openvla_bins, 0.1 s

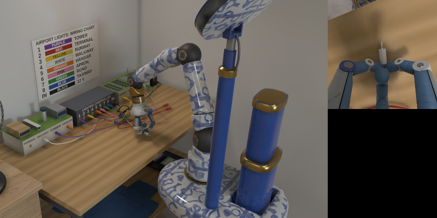R -92 113 1806, 15 96 22, -99 16 -3, 10, tips 0 -6 131, 10 8 131, 18 -11 95. Base. Camera 960, 4 -89 -46

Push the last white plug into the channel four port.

117 129 120 127 155 143 0 128 128 128 128 128 128 128 128 128 128 128 128
